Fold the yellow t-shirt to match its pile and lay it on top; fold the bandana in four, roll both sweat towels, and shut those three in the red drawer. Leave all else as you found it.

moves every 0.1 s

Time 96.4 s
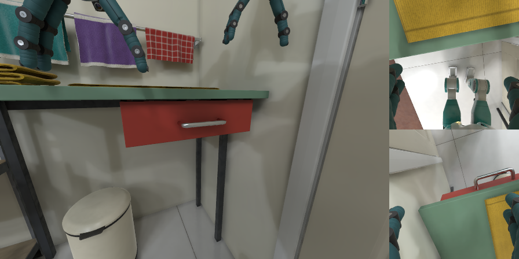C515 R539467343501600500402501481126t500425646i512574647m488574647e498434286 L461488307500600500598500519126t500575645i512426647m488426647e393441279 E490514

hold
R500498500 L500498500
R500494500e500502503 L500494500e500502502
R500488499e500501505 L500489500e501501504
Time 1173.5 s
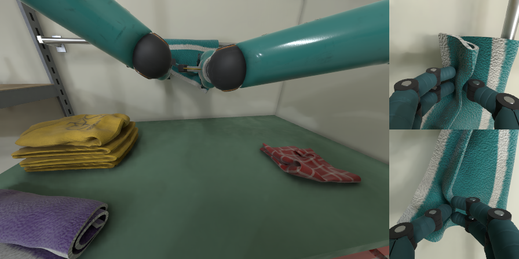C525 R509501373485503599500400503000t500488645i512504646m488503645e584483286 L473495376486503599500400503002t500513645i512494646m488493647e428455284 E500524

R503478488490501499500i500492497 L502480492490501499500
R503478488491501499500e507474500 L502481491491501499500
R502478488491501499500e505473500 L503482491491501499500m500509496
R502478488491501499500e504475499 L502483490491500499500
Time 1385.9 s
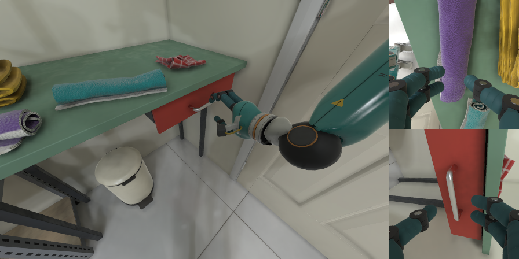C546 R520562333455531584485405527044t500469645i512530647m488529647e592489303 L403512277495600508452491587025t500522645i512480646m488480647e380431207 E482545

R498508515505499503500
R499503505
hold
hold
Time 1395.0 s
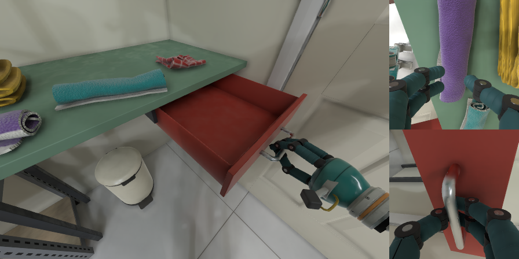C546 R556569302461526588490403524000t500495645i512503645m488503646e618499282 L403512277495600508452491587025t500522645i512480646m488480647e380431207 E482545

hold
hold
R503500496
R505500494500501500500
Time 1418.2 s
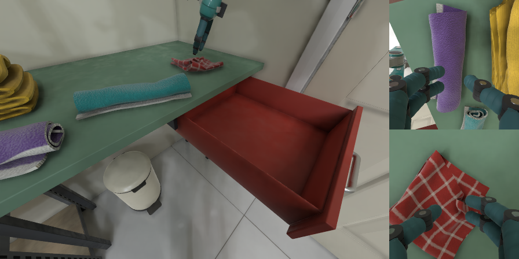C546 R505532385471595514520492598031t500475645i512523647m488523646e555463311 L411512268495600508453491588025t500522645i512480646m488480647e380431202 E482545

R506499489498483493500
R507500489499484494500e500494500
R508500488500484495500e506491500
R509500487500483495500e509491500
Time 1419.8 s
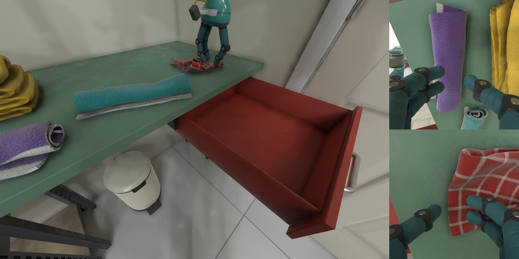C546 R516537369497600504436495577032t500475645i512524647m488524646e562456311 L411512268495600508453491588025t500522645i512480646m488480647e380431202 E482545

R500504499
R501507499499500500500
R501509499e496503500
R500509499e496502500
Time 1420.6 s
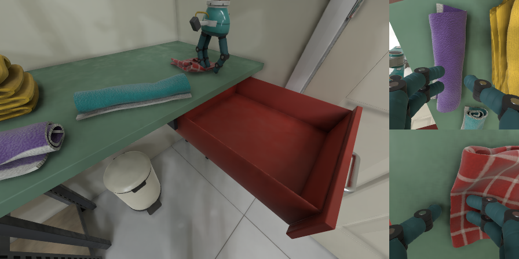C545 R516542369497600504436495577032t500475645i512524647m488524646e561458311 L411512268495600508453491588025t500522645i512480646m488480647e380431202 E482545

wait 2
Rt500505500i500494500m500495500
hold
Rt500505500i500494500m500495500
Rt500505500i500494500m500495500
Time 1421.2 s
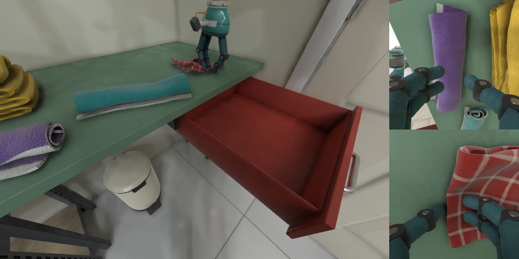C545 R516542369497600504436495577023t500479645i512519647m488519646e561459311 L411512268495600508453491588025t500522645i512480646m488480647e380431202 E482545

Rt500505500i500495500m500495500
Rt500505500i500495500m500495500
Rt500505500i500495500m500495500
Rt500505500i500495500m500496500
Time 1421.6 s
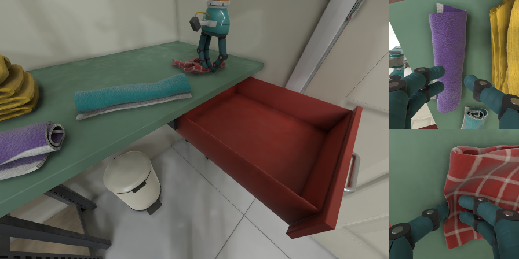C545 R516542369497600504436495577011t500485645i512513647m488514646e561458311 L411512268495600508453491588025t500522645i512480646m488480647e380431202 E482545

Rt500505500i500495500m500496500
Rt500505500i500495500m500496500
Rt500505500i500495500m500496500
Rt500505500i500495500m500496500
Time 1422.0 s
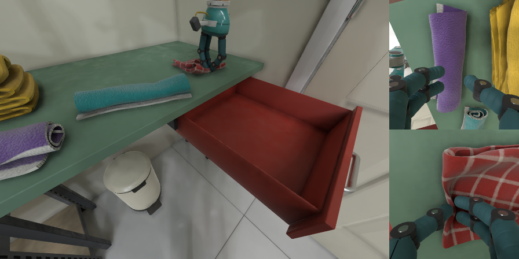C545 R516542369496600504436495577001t500490646i512508647m488509646e561458311 L411512268495600508453491588025t500522645i512480646m488480647e380431202 E482545

Rt500505500i500495500m500495500
Rt500506499i500494500m500495500
Rt500502499i500499499m500494500
Rm500493500
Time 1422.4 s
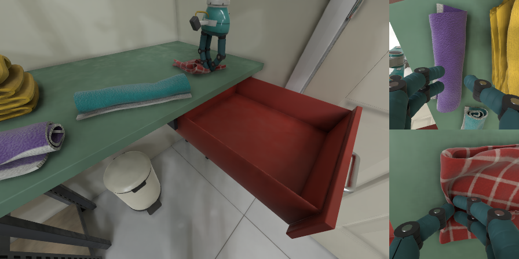C545 R516542369496600504436495577000t500491647i512507648m488507648e561458311 L411512268495600508453491588025t500522645i512480646m488480647e380431202 E482545

Rt500506497i500495498m500496498
Rt500512495i500490497m500493496
Rt500517492i500487495m500490494
Rt500518491i500486494m500488494
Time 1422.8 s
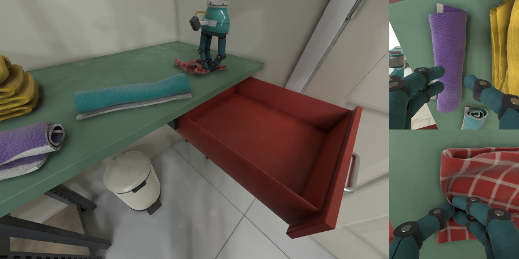C545 R516542369497600504436495577000t500492646i512505647m488505647e561458311 L411512268495600508453491588025t500522645i512480646m488480647e380431202 E482545

hold
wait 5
R501499499
R501495499
R501493499
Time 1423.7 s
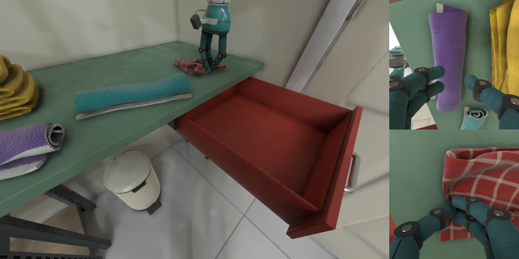C546 R516541368497600503436495577000t500493646i512505647m488504646e562457311 L411512268495600508453491588025t500522645i512480646m488480647e380431202 E482545

R501491499
R501491499
R501493499
R501496499
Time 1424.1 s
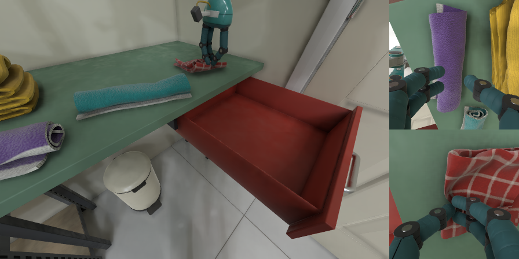C546 R517537368497600504436495577000t500493646i512505647m488504646e563455311 L411512268495600508453491588025t500522645i512480646m488480647e380431202 E482545

hold
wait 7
R501501500
R504504498501500500500
R509507495502500501500
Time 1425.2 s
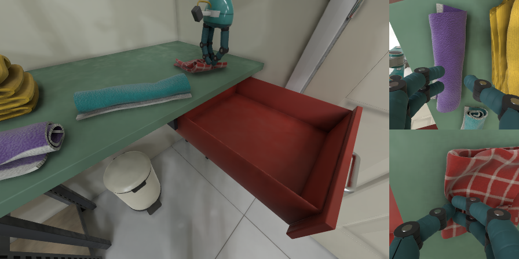C546 R517538368497600504436495577000t500493646i512505647m488504646e564455311 L411512268495600508453491588025t500522645i512480646m488480647e380431202 E482545

R513506494502499502500
R515503495
R515502496501499501500
R514502497501499501500
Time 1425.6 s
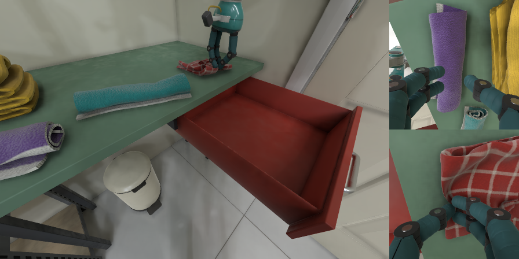C546 R523540366495600507435491576000t500493646i512505647m488504646e573453310 L411512268495600508453491588025t500522645i512480646m488480647e380431202 E482545

R514502496501499501500
R515501496501499501500e514493497
R515501496501499501500
R514500496501499501500
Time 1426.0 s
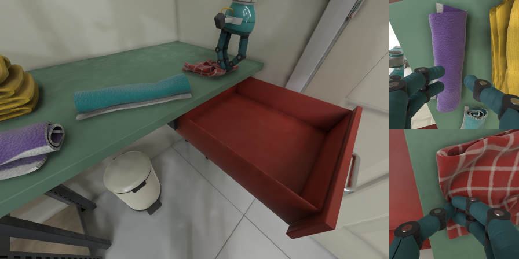C546 R530540364493599508434489574000t500493646i512505647m488504646e579450309 L411512268495600508453491588025t500522645i512480646m488480647e380431202 E482545

R514501496501499501500
R515501496501499501500
R515501495501499501500
R514500494501499501500
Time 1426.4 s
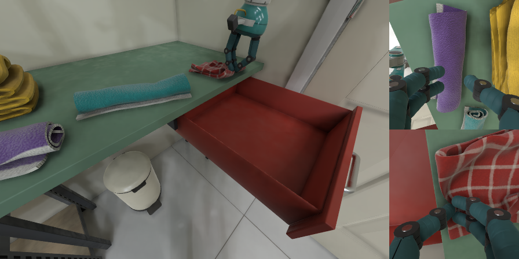C546 R536541362491599510433487573000t500493646i512505647m488504646e586449307 L411512268495600508453491588025t500522645i512480646m488480647e380431202 E482545

R514500494501498501500
R514500494
R514501494500499501500
R514501494501498502500
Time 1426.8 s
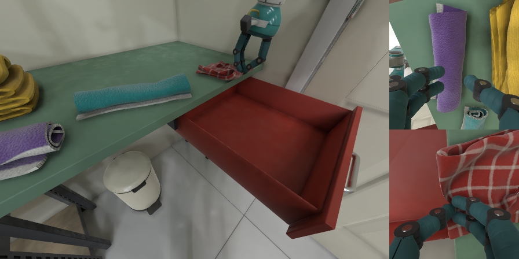C546 R542541360490599511432485572000t500493646i512505647m488504646e593448305 L411512268495600508453491588025t500522645i512480646m488480647e380431202 E482545

R514501493
R513500492502499501500
R512501491502499502500
R511502491502499503500e514495492
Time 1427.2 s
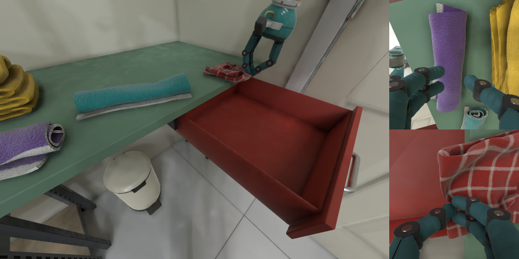C546 R548541356487598513431481570000t500493646i512505647m488504646e601447302 L411512268495600508453491588025t500522645i512480646m488480647e380431202 E482545

R507502494e508496495
hold
hold
hold
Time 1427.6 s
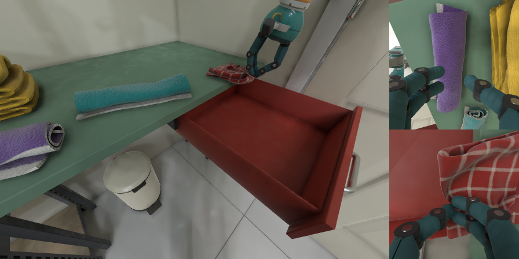C546 R550541355485598514431479569000t500493646i512505647m488504646e603445300 L411512268495600508453491588025t500522645i512480646m488480647e380431202 E482545

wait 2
Rt500513493i500490495m500493496
Rt500498498i500505499m500507500
Rt500481500i500521500m500518501
Rt500478500i500526500m500524501
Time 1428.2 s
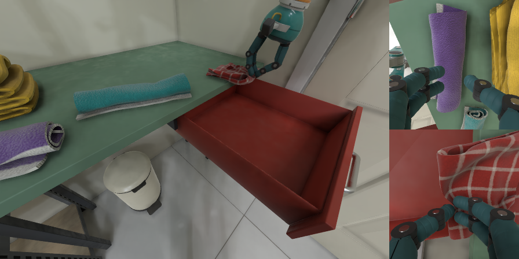C546 R550541355485598514431479569005t500489645i512511646m488511646e603445300 L411512268495600508453491588025t500522645i512480646m488480647e380431202 E482545

Rt500478500m500521500
Rt500488500m500513500
hold
hold
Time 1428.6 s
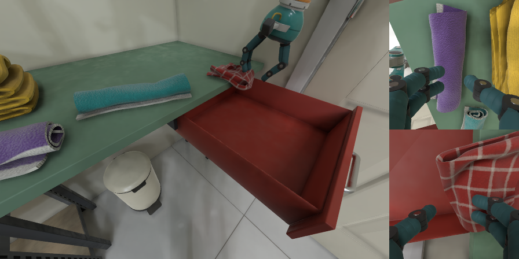C546 R550541355485598514431479569047t500467645i512531647m488531647e603445300 L411512268495600508453491588025t500522645i512480646m488480647e380431202 E482545

R501498500502501501500
R503495498504501504500
R504494495506502506500
R505495493508504507500
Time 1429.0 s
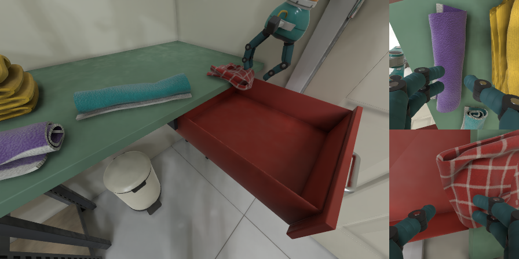C546 R551539354481596520433472569048t500467646i512532647m488531647e607444297 L411512268495600508453491588025t500522645i512480646m488480647e380431202 E482545

R506496493508504507500
R507498492508504507500
R506499491508504507500
R505501491508504507500
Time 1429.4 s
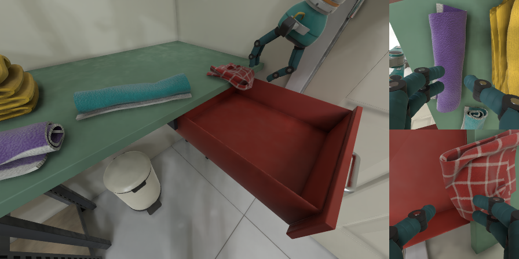C546 R553538351473590533441457569048t500467646i512532647m488532647e616443291 L411512268495600508453491588025t500522645i512480646m488480647e380431202 E482545

R506503491508504507500
R506504491509504507500
R505505491509503507500
R504505492509503507500
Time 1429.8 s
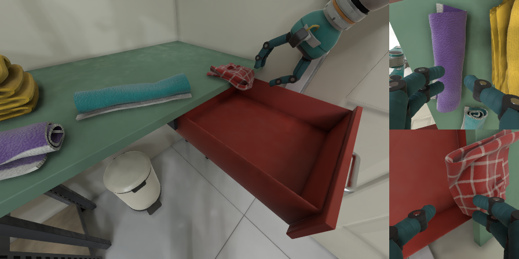C546 R556540347466582546450443565048t500467646i512532647m488532647e623446285 L411512268495600508453491588025t500522645i512480646m488480647e380431202 E482545

R503505495509504507500
R501506497509504507500
R500506499510503507500
R500506500510504507500
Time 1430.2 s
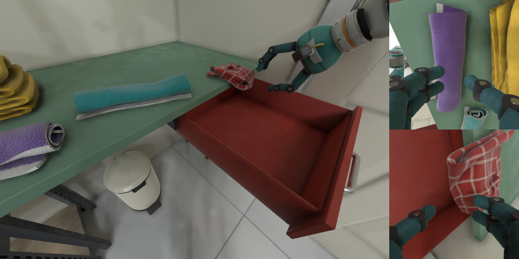C546 R556542346461571558460430559048t500467646i512532647m488532647e629454281 L411512268495600508453491588025t500522645i512480646m488480647e380431202 E482545

R498507501510504506500
R496507502510503506500
R497505502507503505500
R499502502504502503500
